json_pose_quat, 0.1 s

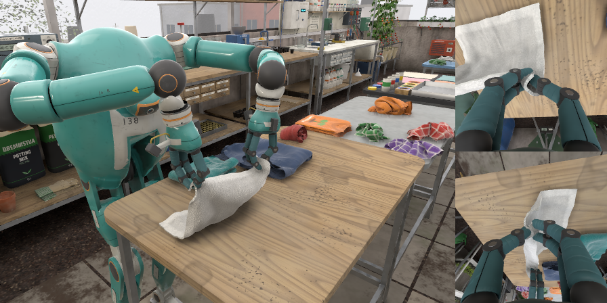R 524 -110 972, 7 17 -98, -100 1 -7, 0, tips 0 -7 144, 12 9 145, -12 8 145. L 527 111 942, -2 -14 -99, 24 96 -14, 0, tips 0 5 142, 12 -5 145, -12 -8 145. Base. Camera 1024 -510 1317, -65 65 -39, 71 70 -1
{"right": {"position": [0.524, -0.110, 0.972], "rotation": [0.084, -0.701, 0.707, 0.037], "gripper": 0.000, "thumb": [0.000, -0.007, 0.144], "index": [0.012, 0.009, 0.145], "middle": [-0.012, 0.008, 0.145]}, "left": {"position": [0.527, 0.111, 0.942], "rotation": [0.004, -0.121, -0.990, 0.069], "gripper": 0.000, "thumb": [0.000, 0.005, 0.142], "index": [0.012, -0.005, 0.145], "middle": [-0.012, -0.008, 0.145]}, "base": [0.000, 0.000, 0.000]}

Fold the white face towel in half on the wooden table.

{"right": {"position": [0.546, -0.110, 0.961], "rotation": [0.095, -0.700, 0.707, 0.026], "thumb": [0.000, 0.000, 0.140], "index": [0.012, 0.003, 0.143], "middle": [-0.012, 0.001, 0.143]}, "left": {"position": [0.547, 0.111, 0.933], "rotation": [-0.010, -0.122, -0.990, 0.076], "thumb": [0.000, -0.012, 0.133], "index": [0.012, 0.008, 0.137], "middle": [-0.012, 0.008, 0.137]}}
